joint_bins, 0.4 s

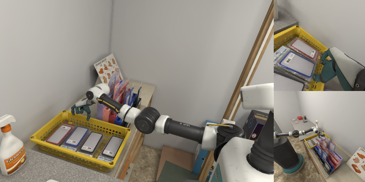R joints 76 14 26 12 -64 -13, 729 -378 990, 0 0 -100, 100 -1 0, 50, tips 15 9 124, 21 42 63, 4 107 125, -10 38 59, -21 38 54. Torso joints 341. Base. Camera 283 418 1650, 16 -88 -45, -96 -25 13

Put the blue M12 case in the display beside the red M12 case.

94 111 190 119 101 141 134 128 128 128 128 128 128 128 128 128 128 128 128 128 128 128 128 128 128 128
